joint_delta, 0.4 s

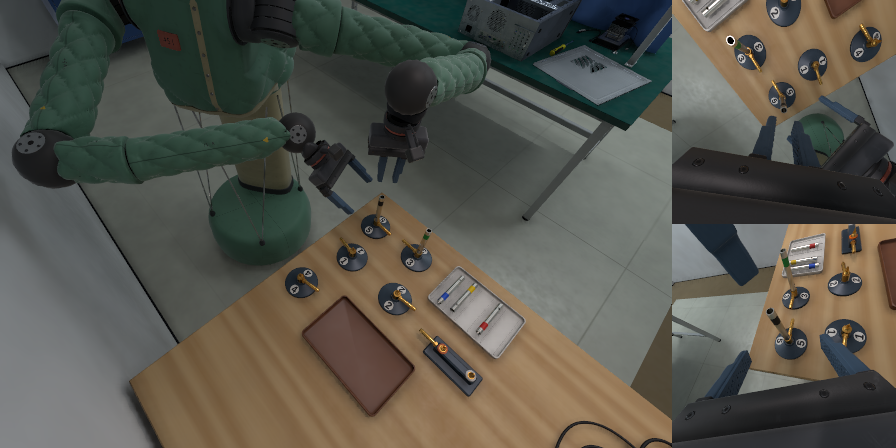R joints 80 -13 -94 104 44 -53 57, 422 536 115, 14 75 -65, 96 -27 -11, 96. L joints -48 71 66 132 91 -107 34, 430 599 202, 6 -2 -100, 15 -99 3, 23. Torso joints 598. Camera 946 575 735, -56 -10 -82, -20 98 2

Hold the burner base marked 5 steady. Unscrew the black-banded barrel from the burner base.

R531483473482516513444500 L492518489497503484454500
